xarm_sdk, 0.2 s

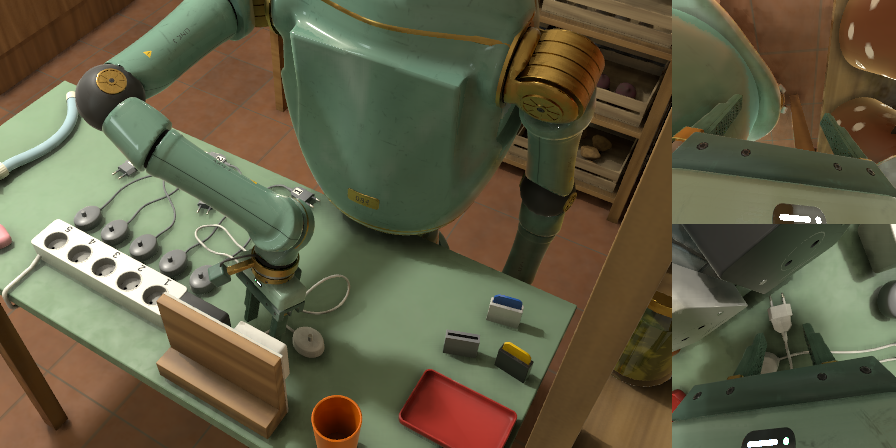R 414 -35 863, 23 -9 -97, -37 -93 0, 52. L -14 253 419, 0 0 -100, 32 95 0, 110. Camera 909 382 1802, -58 -33 -74, -49 87 0
right.set_servo_cartesian([413.7, -35.0, 863.0, -179.9, -14.0, -21.5])
right.set_gripper_position(401)
left.set_servo_cartesian([-14.0, 252.8, 418.9, -179.9, -0.1, 161.3])
left.set_gripper_position(849)

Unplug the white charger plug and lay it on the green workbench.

right.set_servo_cartesian([402.2, -34.6, 907.6, -180.0, -14.0, -21.5])
left.set_servo_cartesian([-14.1, 252.7, 418.9, -180.0, -0.1, 161.4])
